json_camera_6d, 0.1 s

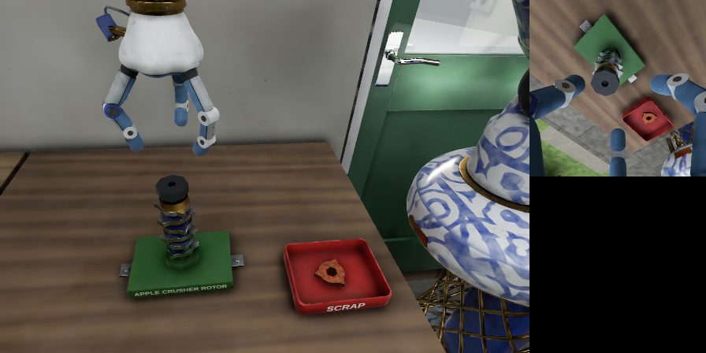R -121 -56 441, -6 80 60, 89 -24 40, 75, tips 0 -45 146, 39 22 146, -39 23 146. Base. Camera 478, 6 -79 -61
{"arm": {"position": [-0.121, -0.056, 0.441], "rotation": [-0.461, -0.558, 0.690, 0.886, -0.236, 0.400], "gripper": 0.075, "thumb": [0.000, -0.045, 0.146], "index": [0.039, 0.022, 0.146], "middle": [-0.039, 0.023, 0.146]}, "base": [0.000, 0.000, 0.000]}

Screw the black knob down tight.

{"arm": {"position": [-0.113, -0.090, 0.455], "rotation": [-0.461, -0.558, 0.690, 0.886, -0.239, 0.398], "gripper": 0.075, "thumb": [0.000, -0.046, 0.147], "index": [0.040, 0.022, 0.146], "middle": [-0.039, 0.023, 0.146]}, "base": [0.000, 0.000, 0.000]}
